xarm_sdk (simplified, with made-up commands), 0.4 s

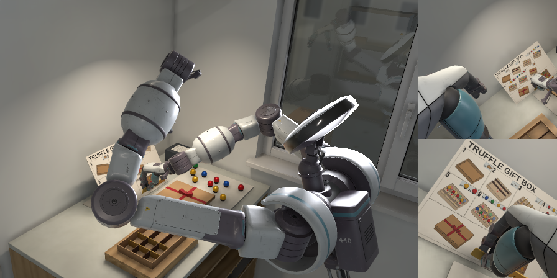R 894 -39 956, 28 3 -96, 96 6 28, 0, tips 21 49 152, 33 67 154, 9 67 154. L 620 191 1435, 0 0 -100, -100 0 0, 119, tips 21 14 152, 30 -130 154, 6 -130 154. Base. Camera -295 1077 1971, 55 -72 -42, -77 -63 7
right.set_servo_cartesian([893.7, -38.7, 955.9, 163.9, -1.0, 93.6])
right.set_gripper_position(0)
right.move_thumb(20.8, 49.3, 152.5)
right.move_index(33.1, 66.9, 154.2)
right.move_middle(9.2, 67.5, 153.8)
left.set_servo_cartesian([620.0, 190.9, 1435.4, 179.9, 0.1, -90.0])
left.set_gripper_position(850)
left.move_thumb(21.5, 13.6, 151.9)
left.move_index(29.9, -129.6, 153.6)
left.move_middle(5.8, -130.1, 154.5)
base.move(0.0, 0.0, 0.0)

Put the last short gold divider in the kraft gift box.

right.set_servo_cartesian([864.0, -15.8, 966.7, 165.8, -1.8, 76.6])
right.move_thumb(22.5, 58.9, 149.5)
right.move_index(32.2, 63.2, 153.1)
right.move_middle(8.4, 63.7, 152.7)
left.set_servo_cartesian([620.1, 191.7, 1434.9, 179.9, 0.1, -90.0])
